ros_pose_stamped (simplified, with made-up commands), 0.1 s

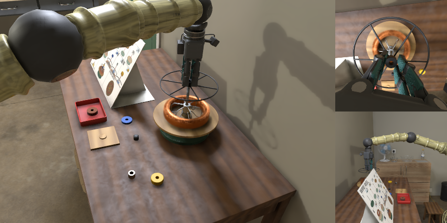R 1016 -310 219, 0 0 -100, -70 -71 0, 27. Camera 360 -819 697, 59 54 -60, 70 -72 4
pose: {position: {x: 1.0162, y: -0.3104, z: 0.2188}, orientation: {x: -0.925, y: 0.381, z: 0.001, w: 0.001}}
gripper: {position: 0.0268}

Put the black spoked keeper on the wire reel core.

pose: {position: {x: 1.0166, y: -0.3109, z: 0.2092}, orientation: {x: -0.925, y: 0.381, z: -0.001, w: 0.001}}
gripper: {position: 0.0179}
